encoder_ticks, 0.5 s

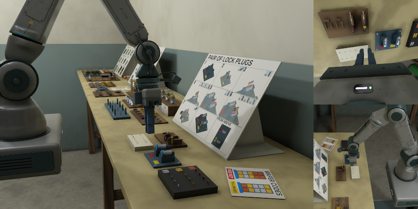R joints -10 20 -21 130 -4 30 -7, 428 -89 60, 0 -16 -99, 1 -99 16, 12. Torso joints 503. Camera 205 -948 331, 27 94 -22, 96 -27 0
1937,2276,1814,3526,2005,2387,1971,12,503

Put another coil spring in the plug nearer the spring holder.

2082,2315,1934,3530,2150,2356,1813,12,503
